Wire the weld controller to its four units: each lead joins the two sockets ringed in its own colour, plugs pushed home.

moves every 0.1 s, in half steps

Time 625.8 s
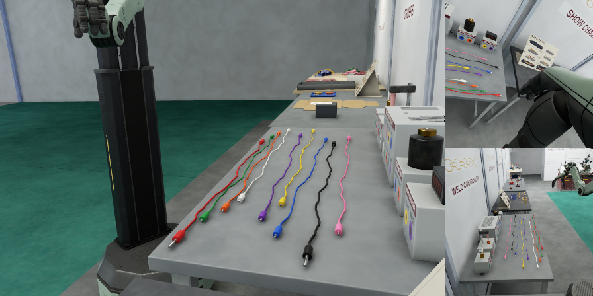C515 R423484478500600500564500423115t519487648i527625649m505626650r484626645e409480565

hold
Rm500498500
Ri497500500m500477498r500488501
Ri495500500m501448482r500451492
Ri493500499m502435455r502429465
Rm502452449r503438437
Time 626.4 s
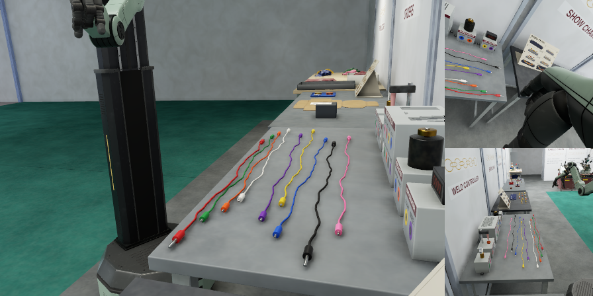C515 R423484478500600500564500423087t519487648i521623649m506564620r484564626e409480565

Rm502478463r503470443
Rm501495485
Rm501498492r500500491
Ri499500500m500500494r500500498
R502506512502500498500t500503501i500497500
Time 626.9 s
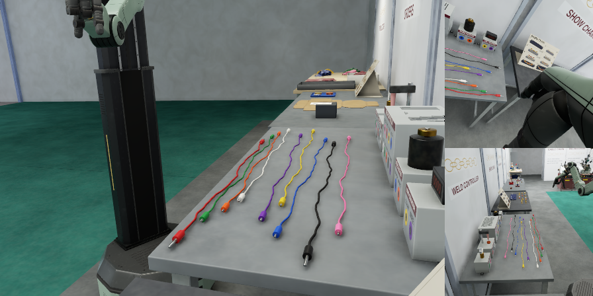C515 R423484478500600500564500423080t520487647i520620650m508553591r486548580e409480565

R506514529501502496500t500507501i500494500m500500498
R509526553504506491500t500510501i500491500
R512536575507508484500t500511501i500491500
R514544589510510481500t500511500i500490500
R513546593512510479500t500511500i500489498
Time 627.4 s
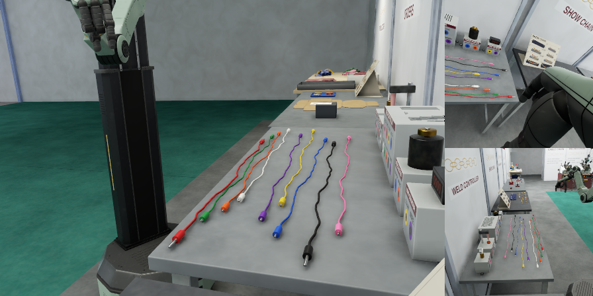C515 R427493497513599505558497418058t520502649i520606650m508553590r486548580e408494576

R516548597512510479500t500510500i500489492
R516546597512510479500t500508497i501489486
R516546599512510479500t500509491i502491483
R514544599512508479500t501510485i502491488
R514542599512508479500t502510483i501497494
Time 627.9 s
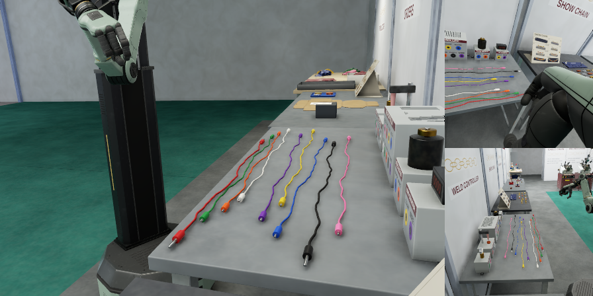C515 R432505524532594511549494413033t521518638i522589631m508553590r486548580e409513598

R514542599512508479500t502509488i501496499
R515542601512508481500t501505494
R515540601512508481500t500503498
R515540601512508481500
R515540601512508481500t500501500
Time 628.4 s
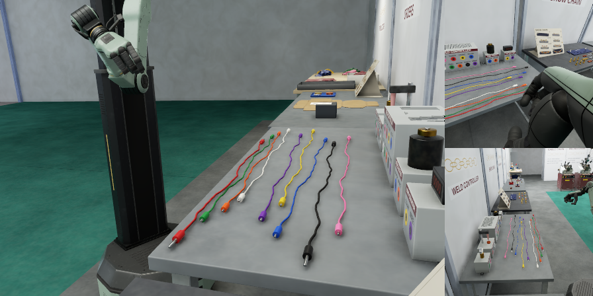C515 R436515549548586516541494409025t522525629i523586631m508553590r486548580e413526627

R515540601512508481500i500499499
R515538601512508479500t500502500
R515538601512508479500
R515538601512508481500
R516538599512508481500
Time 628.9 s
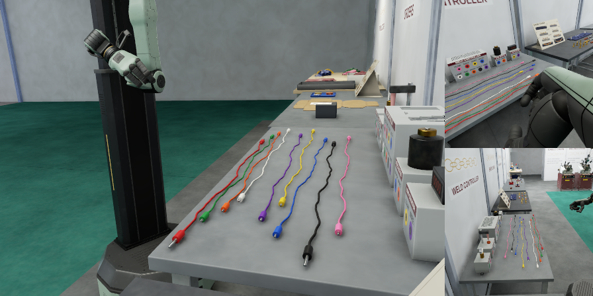C515 R442526580566573519531497405023t522527629i523585630m508553590r486548580e425529660

R516536595512508481500
R512530579509506486500i500501501
R510522557506504491500
R507514531
R502506510
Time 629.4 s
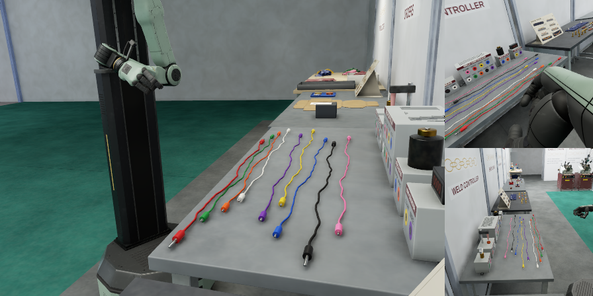C515 R445531596574564519526500403023t522527629i523586631m508553590r486548580e441523678

hold
hold
hold
B500500496
B500500487
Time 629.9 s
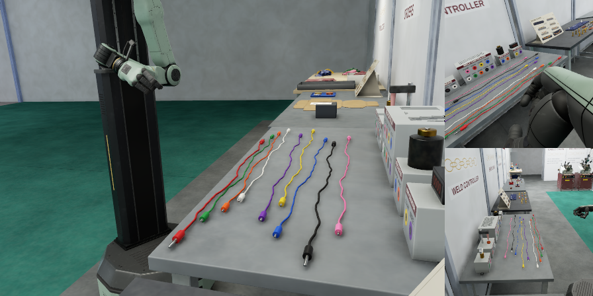C515 R444531596574565520525500403023t522527629i523586631m508553590r486548580e441523678

B500500481
B500500485
B502500494
B506500500
B513500501
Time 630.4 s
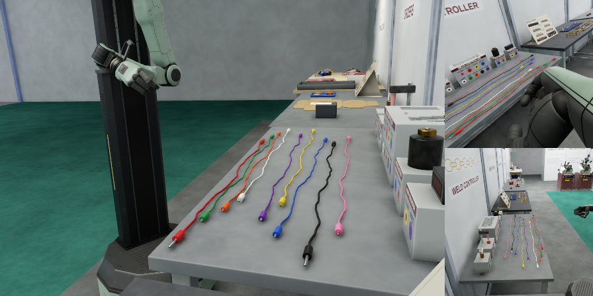C515 R443531593575564517522500402023t522527629i523586631m508553590r486548580e442523676

B520500501
B527500500
B533500500
B539500500
B545500500
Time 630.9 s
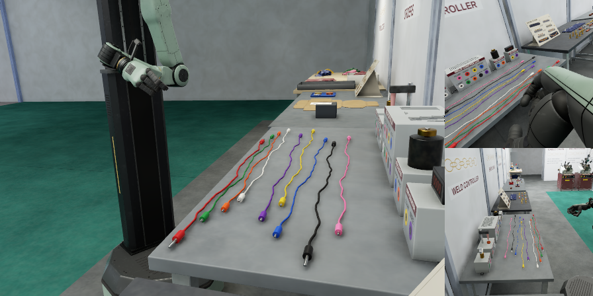C515 R453531579575564517522500402023t522527629i523586631m508553590r486548580e451523663

B550500500
B553500500
B557500501
R500500500 B560500501
B562500500
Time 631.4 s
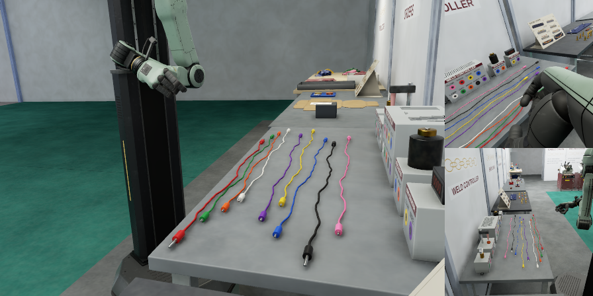C515 R472531554575564517522500403023t522527629i523586631m508553590r486548580e470523639

B563500500
B563500500
B563500500
B562500500
B560500500
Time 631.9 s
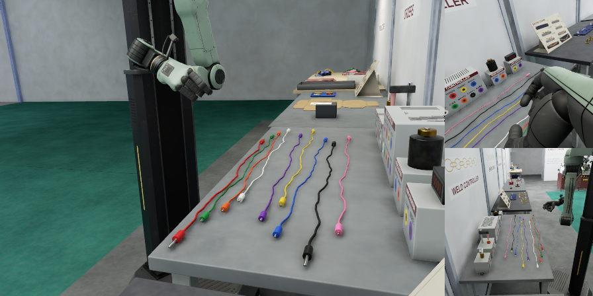C515 R493531526574565517522500403023t522527629i523586631m508553590r486548580e491523611

B557500500
B555500500
B551500500
B545500500
B540500500
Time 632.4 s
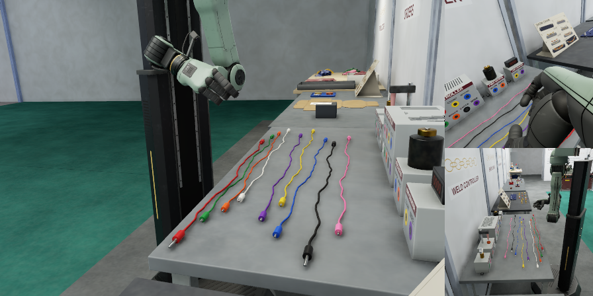C515 R510531504574565517522500403023t522527629i523586631m508553590r486548580e508523588

B535500500
B529500500
B522500500
B515500500
B508500500
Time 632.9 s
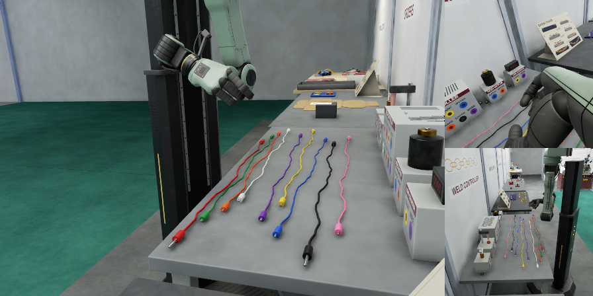C515 R518531493574565517522500403023t522527629i523586631m508553590r486548580e517523577

B502500502
B500500508
B500500517
B500500526
B500500535
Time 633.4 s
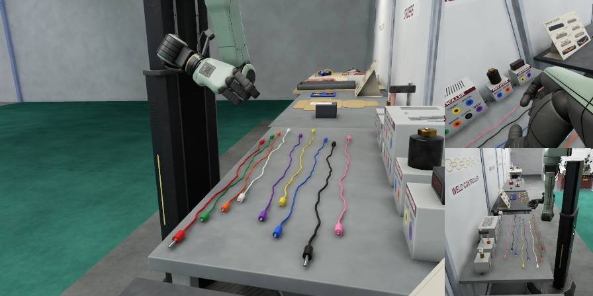C515 R522531496573564522528500404023t522527629i523586631m508553590r486548580e517523578

B500500543
R500500502 B500500549
B500500554
B500500559
B500500562
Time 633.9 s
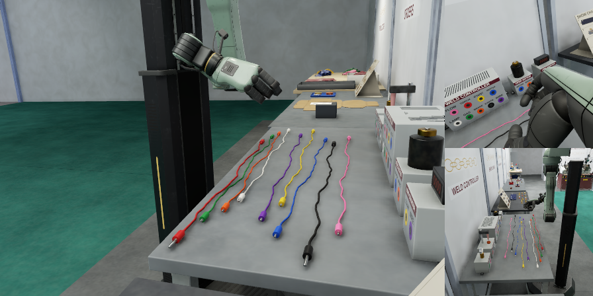C515 R536531505567565536547500412023t522527629i523586631m508553590r486548580e514523584

B500500564
B500500564
B500500564
B500500561
B500500558
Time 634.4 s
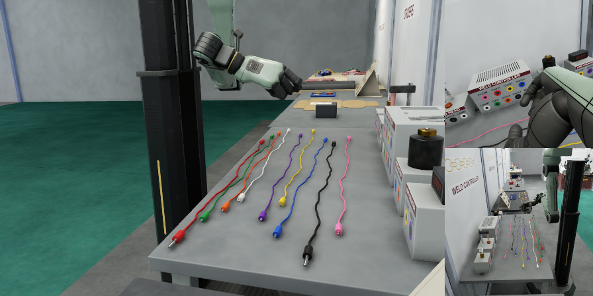C515 R549531519557565551567500426023t522527629i523586631m508553590r486548580e509523591

B500500553
B500500546
B500500539
B500500532
B500500523
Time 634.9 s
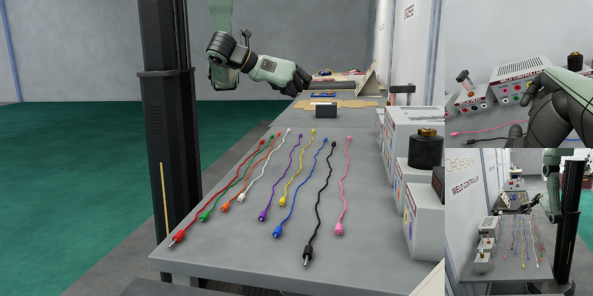C515 R556531530548565559578500437023t522527629i523586631m508553590r486548580e505523594

B500500514
R500500498
hold
hold
hold
R500500498i500499500
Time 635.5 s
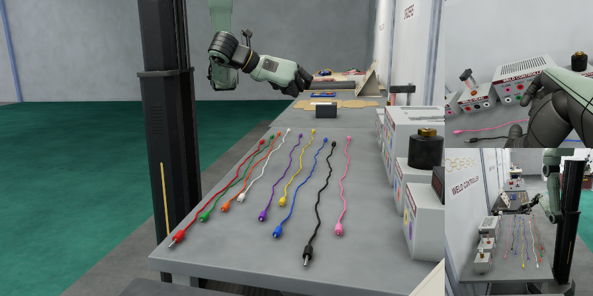C515 R556531531547564560579500438023t522527629i523586631m508553590r486548580e504523595

R494500491498506502500t500504500i500496500
R488502482498514502500t500505500i500494500
R483508475499524504500
R479514468497530507500i501494500
R479518466496534509500
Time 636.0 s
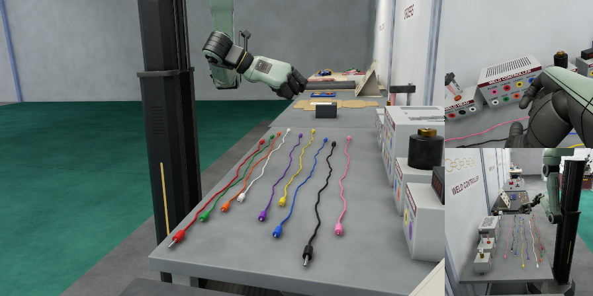C515 R553533525554567551567502426015t522532629i523580631m508552590r486548580e508522598

R478520464498536511500t500501500
R476520464498538511500t500502500
R474520463498538509500t500503500
R472522463500536508500t500501499i500498499r500500499
R472522463500536510500t501504498i501494498m500500497r500501497
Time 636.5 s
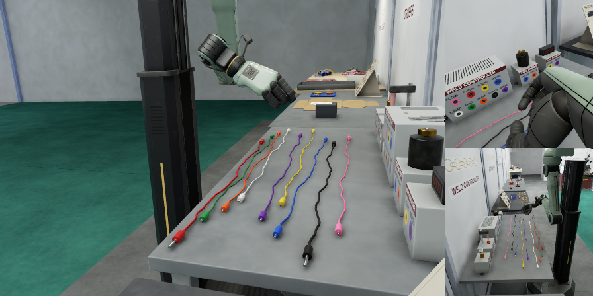C515 R546539514563572530538505408010t522535629i524576631m508552590r486548580e513519605

R472522463500538510500t500501500i500501500m499500500r501500500
R470522463500538510500i500502500m500500501r500500501
R468522464502536510500m500500502
R468522464502536508500
R468522462502538508500
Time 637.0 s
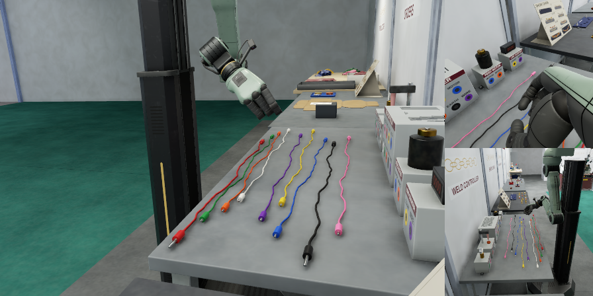C515 R538545502563577509503509400009t522536629i524577630m508552590r486548580e514516610

R468522462502538508500
R466522464502538508500
R466524464504538507500
R466524462504538507500
R465524460504538507500
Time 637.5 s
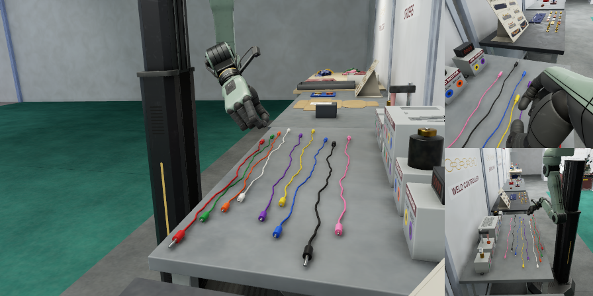C515 R528551491558581490468511406009t522536629i524577630m508552590r486548580e507516612

R464524463503538505500
R464526463503538505500
R464528465503538505500
R464526465503538505500
R464526465503538505500
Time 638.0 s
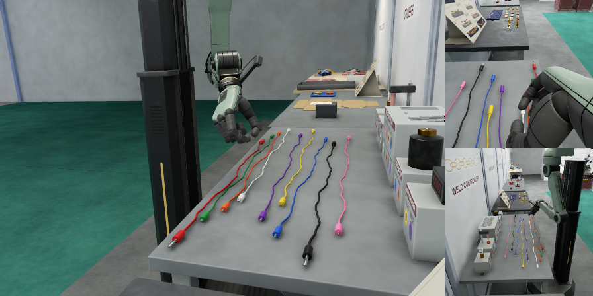C515 R518559481549583474437513424009t522536629i524577630m508552590r486548580e501518607

R464528465503538504500
R464528465503538504500
R466528466503538505500
R469528470503538505500
R469526470503538504500
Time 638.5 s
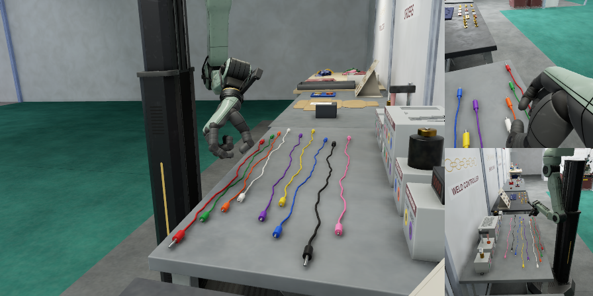C515 R507566471534586461414512451009t522536629i524577630m508552590r486548580e497523596

R471526469503538504500
R473526471503538505500
R476524474503538505500
R477524476501538504500
R479524476501538504500
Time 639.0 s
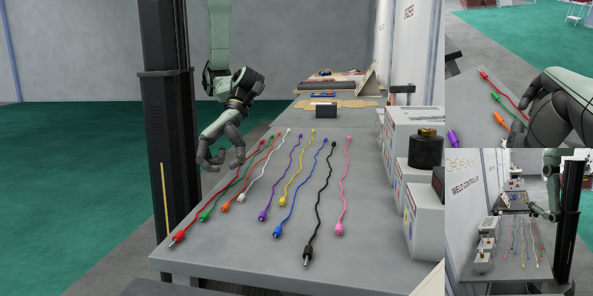C515 R499573463516587453402510485009t522536629i524577630m508552590r486548580e499527581

R481522477503536505500
R483522479505536505500
R485524479505536505500
R487526478503536505500
R487524478503534504500
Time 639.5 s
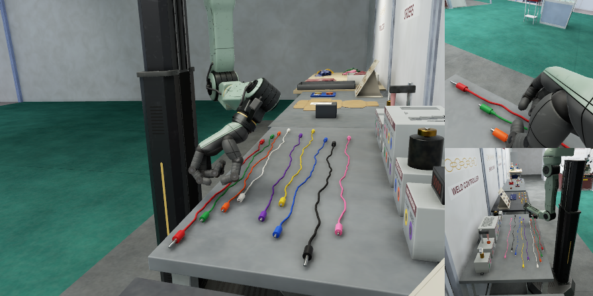C515 R493580457495588454402505520009t522536629i524577630m508552590r486548580e503529564

R490522480503524504500
R492520483503516504500
R496514491
hold
hold
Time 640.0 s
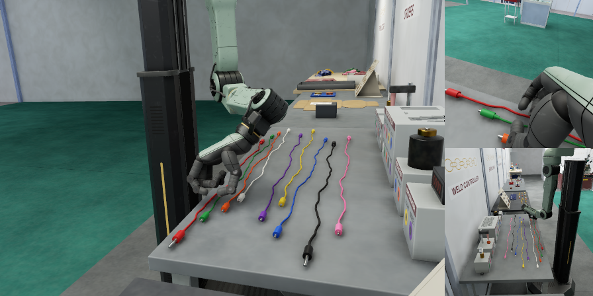C515 R491585453487589456406503533009t522536629i524577630m508552590r486548580e506529554

hold
R494504481499500494500
R486510460496502491500
R482522455496502491500
R486532462498502492500
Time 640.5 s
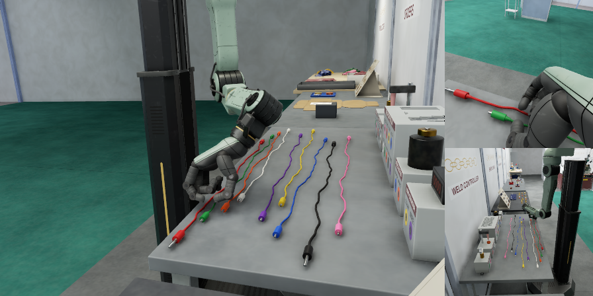C515 R489587447492589454406509534009t522536629i524577630m508552590r486548580e506528550

R494532479
R499526494
R500514502
Ri499500501
hold
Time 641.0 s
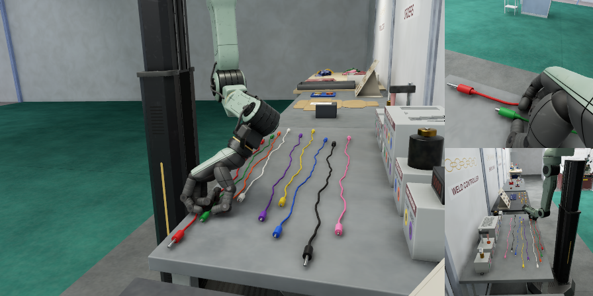C515 R488592444493589454407510535009t522536629i524576629m508552590r486548579e507528546

Ri499501502
hold
Rt500502500i500500502
Rt500505500i500496501
R502508502
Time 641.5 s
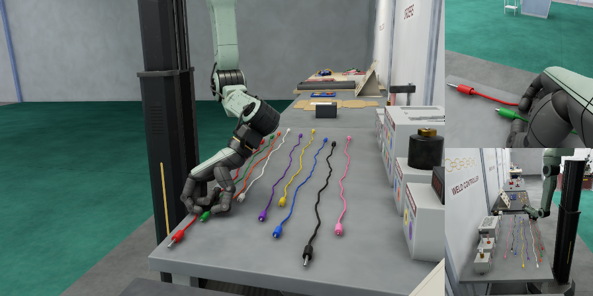C515 R488592444492589454407510535007t522538629i524576630m508552590r486548580e507528546

Ri500498500
Ri500502500
Rt500501500
Rt500502500
Rt500503500i499501501
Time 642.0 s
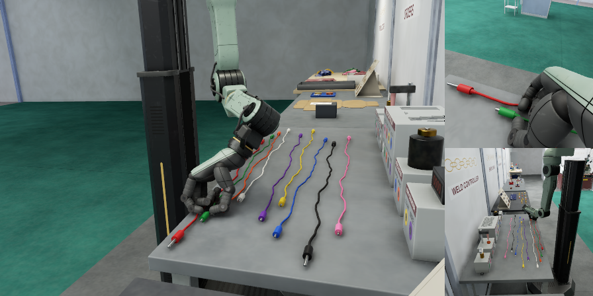C515 R488592444492589454407510535003t522541629i524575629m508552590r486548580e507528546

Rt500504500i499501501
Rt500504500
Rt500503500
Rt500503500
Rt500503500
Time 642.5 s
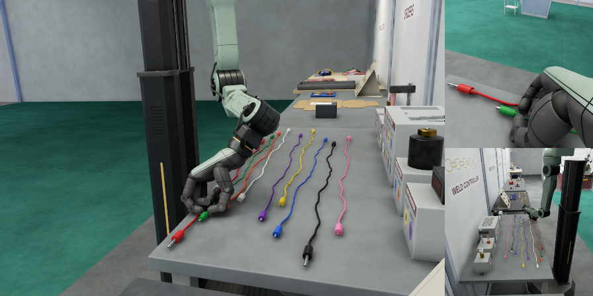C515 R488592444492589454407510535000t522546629i524575629m508552590r486548580e507528546

hold
Rt500503499
Rt500503499
Rt500503500
Rt500503500
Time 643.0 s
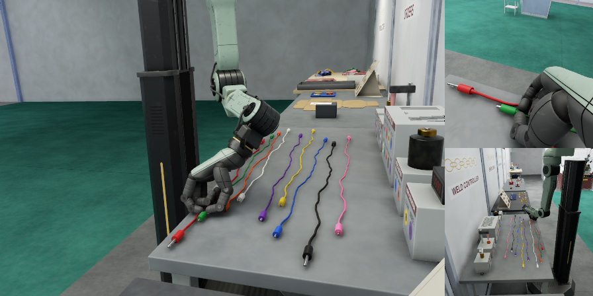C515 R488592444492589454407510535000t522550628i524575629m508552590r486548580e507528546

Rt500503500
Rt500501500
Rt500500499i500499500m500500499r500500499
Rt500502498i500497500m500500496r500500497
R502504502r500500496
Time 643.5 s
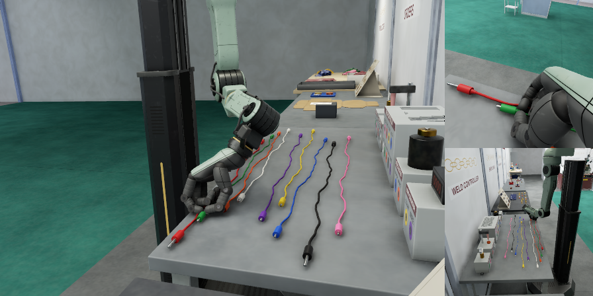C515 R488592444492589454407510535000t523553628i524574629m508553589r486548579e507528546

R502498502m500500496
R502490500m500500496r500500497
R500480500i500497499m500500496r500500497
R500474502t501503499m500500496r500500497
R500472502t501504498i501496498m500500496r500501497
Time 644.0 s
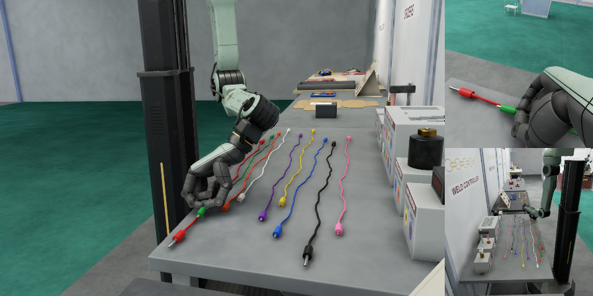C515 R488588444493589454407510535000t522553628i524573630m508553582r486549574e506528547

R500474500m500500496r500501497
Rm500500497r500501497
R500496500m500501497r500501497
Rr500501497
Rm500501498r500501498
